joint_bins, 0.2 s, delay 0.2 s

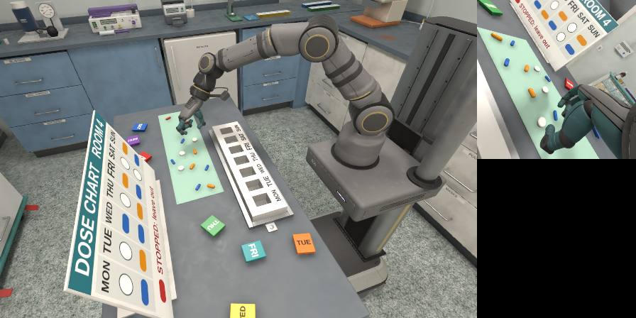R joints 26 35 -11 80 48 51 -80, 548 -215 42, 0 0 -100, 94 34 0, 23, tips 13 14 90, 13 64 91, 5 36 62. Torso joints 496. Base. Camera 607 486 536, -22 -71 -67, -95 31 -2

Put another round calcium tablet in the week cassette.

130 133 131 130 132 122 121 51 128 128 128 128 127 128 128 128 128 128 128 128 128
